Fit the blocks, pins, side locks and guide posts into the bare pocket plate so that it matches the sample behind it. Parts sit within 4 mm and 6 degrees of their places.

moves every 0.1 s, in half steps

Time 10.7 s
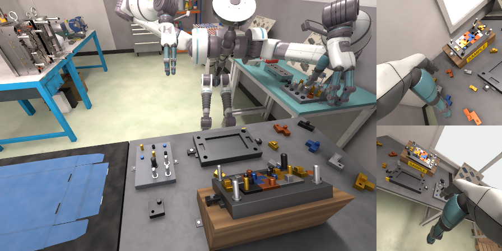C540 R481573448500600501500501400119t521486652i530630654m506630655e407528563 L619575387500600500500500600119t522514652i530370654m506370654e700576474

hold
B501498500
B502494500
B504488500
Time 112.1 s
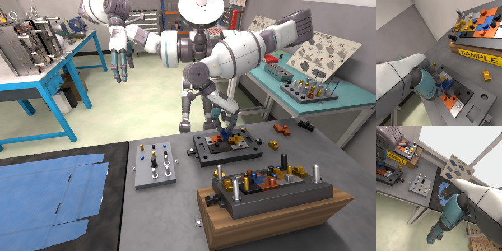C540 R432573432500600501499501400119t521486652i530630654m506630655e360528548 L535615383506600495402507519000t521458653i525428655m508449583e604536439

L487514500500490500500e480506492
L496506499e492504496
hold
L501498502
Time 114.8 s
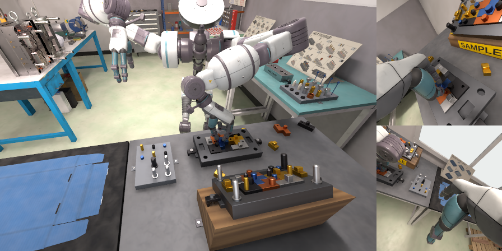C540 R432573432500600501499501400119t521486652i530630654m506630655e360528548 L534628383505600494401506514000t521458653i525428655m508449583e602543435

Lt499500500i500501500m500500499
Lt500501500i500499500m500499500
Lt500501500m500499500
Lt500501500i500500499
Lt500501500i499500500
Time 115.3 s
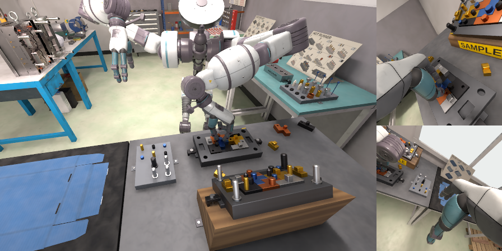C540 R432573432500600501499501400119t521486652i530630654m506630655e360528548 L534627383505600494401506514002t521460653i525425655m508448583e602543435

Lt500505500i499496500
Lt501506500i499494499m500499504
Lt501507500i499494499m500499505
Li499497500m501500505
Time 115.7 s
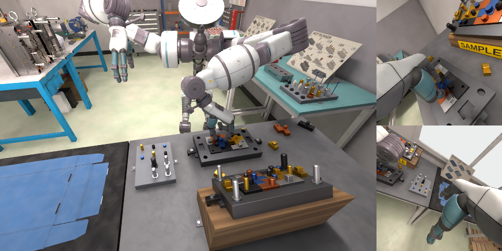C540 R432573432500600501499501400119t521486652i530630654m506630655e360528548 L534627383506600494401506514012t521465653i524419654m508448587e601543435

L500498500t500504501m501500503
L500492500t500502501m500500503
L500486500t500500501e500484506
L500480500t500497500m500499502
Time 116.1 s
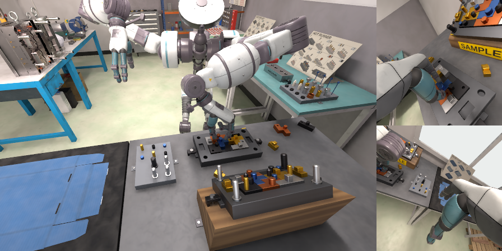C540 R432573432500600501499501400119t521486652i530630654m506630655e360528548 L534625383505600494401506514014t521468654i523419655m508448590e601541436

L503476501t500496500m500499502
L508474504500502500500m500499502
L521474506500504500500m500499502
L537476509501506502500m500499501
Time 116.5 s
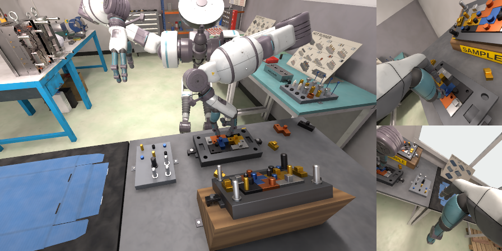C540 R432573432500600501499501400119t521486652i530630654m506630655e360528548 L537620384505600494402506516011t521464654i523419655m509447592e604538438

L556480515501508502500m500499501
L572484520501510502500e576484538
L589490525502514499500e589488546
L598496528502516499500e600496553
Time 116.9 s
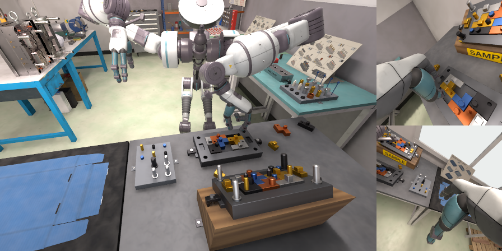C540 R432573432500600501499501400119t521486652i530630654m506630655e360528548 L553617388504600495403506525011t521464654i523419655m509446593e619536445

L602500529503516501500e606504559
L604500528503516501500e606510566
L604500528503516501500e604512573
L605502530503516501500e603516580
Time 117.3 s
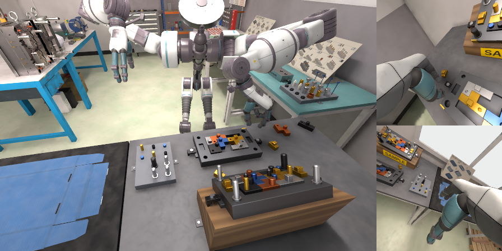C540 R432573432500600501499501400119t521486652i530630654m506630655e360528548 L575618394502600496407504536011t521464654i523419655m509446593e642538459

L605500530501516502500e605542581
L605500530500516500500e606562583
L606500528502516499500e601572587
L606500528503516501500e592576593
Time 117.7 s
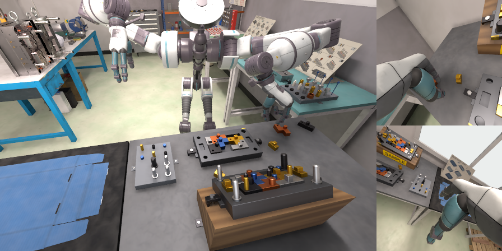C540 R432573432500600501499501400119t521486652i530630654m506630655e360528548 L597617401501600497412503548011t521464654i523419655m509446593e664548477

L605502530503516501500e586580600
L605500530502516499500e574576602
L604502528500516500500e565574607
L604502528500516500500e555572608
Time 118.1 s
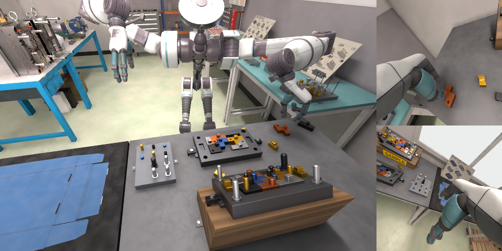C540 R432573432500600501499501400119t521486652i530630654m506630655e360528548 L619618407500600498418502558011t521464654i523419655m509446593e680565498

L602508529502514499500
L601514530503514501500
L595524525501514502500
L584530525500514500500
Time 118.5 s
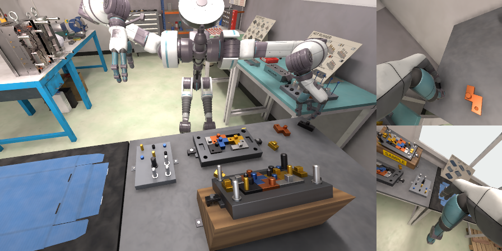C540 R432573432500600501499501400119t521486652i530630654m506630655e360528548 L640621412499600499425500566011t521464654i523419655m509446593e689577521

L568534520500510500500
L549530513500508500500
L532522508
L518514504
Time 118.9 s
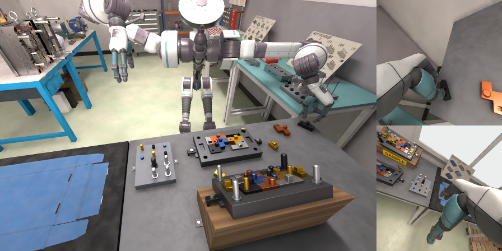C540 R432573432500600501499501400119t521486652i530630654m506630655e360528548 L649627415500600500428500570011t521464654i523419655m509446593e691583533

L507506502500500500500
L502502499
L500500500
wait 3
L500510500
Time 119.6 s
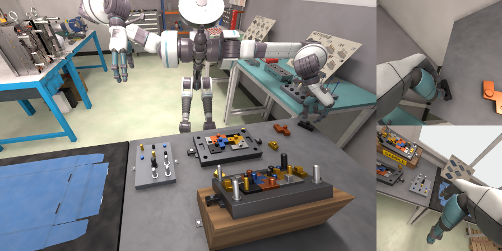C540 R432573432500600501499501400119t521486652i530630654m506630655e360528548 L650627415500600500428500570011t521464654i523419655m509446593e691584534

L500520500500502500500
L500524500
L500520500
L500516500
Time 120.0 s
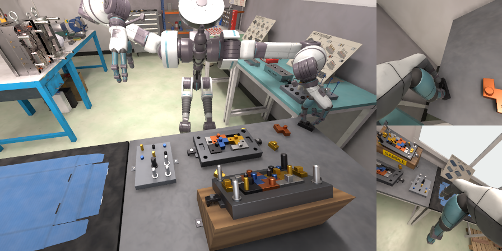C540 R432573432500600501499501400119t521486652i530630654m506630655e360528548 L650631415500600500429500571011t521464654i523419655m509446593e691584534

L500510500
L500506500
hold
hold
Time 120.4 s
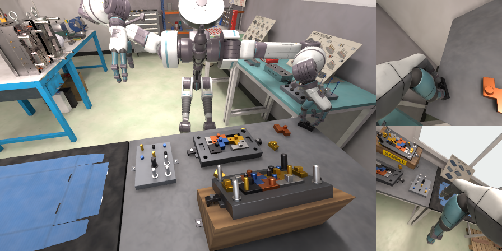C540 R432573432500600501499501400119t521486652i530630654m506630655e360528548 L650633415500600500429500571011t521464654i523419655m509446593e691584534

hold
L500500500t500495499i500503500
Lt500494499i500504500
L500498500t500494500i500504500
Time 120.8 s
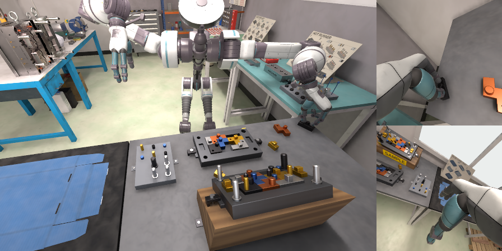C540 R432573432500600501499501400119t521486652i530630654m506630655e360528548 L650633415500600500429500571007t521461653i523422655m509446593e691584534

Li500504500
Lt500501500i500504500
L500500500i500505500
Lt501494499i501504499m500500499
Lt501485496i502512496m500500497
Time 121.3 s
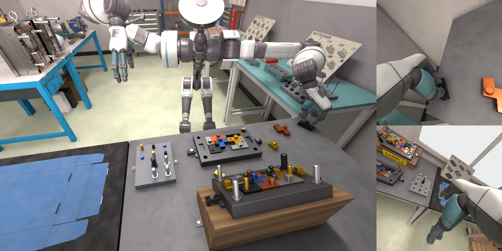C540 R432573432500600501499501400119t521486652i530630654m506630655e360528548 L650632415500600500429500571004t521460653i524426655m509446593e691584534

Lt502477493i503518493m500501496
Lt502478492i503520492m500500496
L500500500t503478492i504521492m500500496
Lm500500496
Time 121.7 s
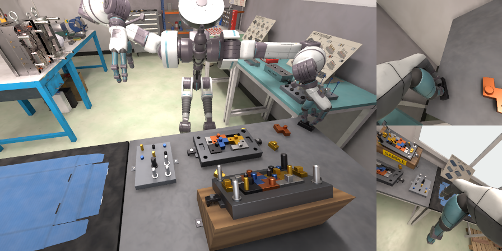C540 R432573432500600501499501400119t521486652i530630654m506630655e360528548 L650633415500600500429500571000t521457653i524427655m509446588e691584534

L500496500m500500496
L500492500m500500496
L500482500
L500474500m500500496
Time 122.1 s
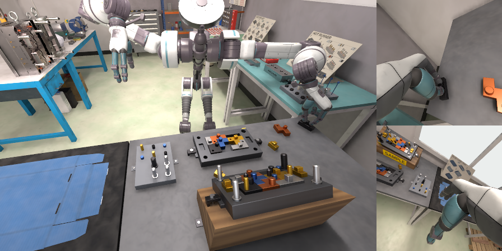C540 R432573432500600501499501400119t521486652i530630654m506630655e360528548 L650631415500600500429500570000t521457653i525426655m509446583e691584534

L500470500
L500470500
L500476500m500499498
L500484500
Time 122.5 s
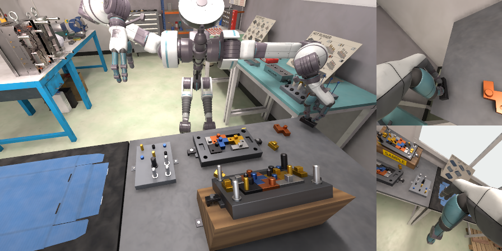C540 R432573432500600501499501400119t521486652i530630654m506630655e360528548 L650626415500600500429500570000t521456653i525426655m509446580e691584534

hold
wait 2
Lt504478493m499502502
hold
Lm499502502
